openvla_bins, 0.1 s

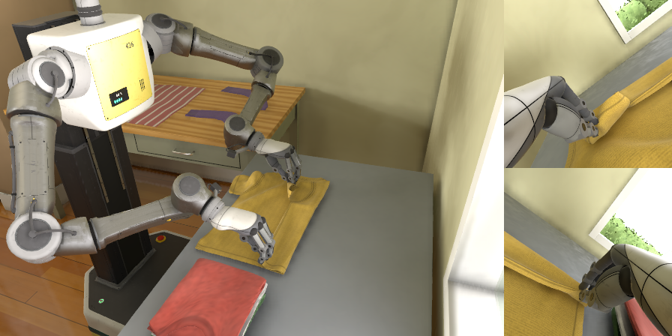R 28 203 929, 42 85 32, 80 -19 -57, 0, tips 18 46 133, 25 59 135, 6 58 135, -11 54 131. L 124 34 1182, 47 84 28, -77 23 59, 0, tips 17 -40 136, 25 -54 136, 6 -53 136, -11 -51 132. Base. Camera 700, -5 -85 -53

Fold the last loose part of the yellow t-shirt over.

128 129 128 128 128 127 0 128 128 128 128 128 128 128 128 128 128 128 128 127 129 129 128 128 128 0 128 128 128 128 128 128 128 128 128 128 128 128 128 128 128
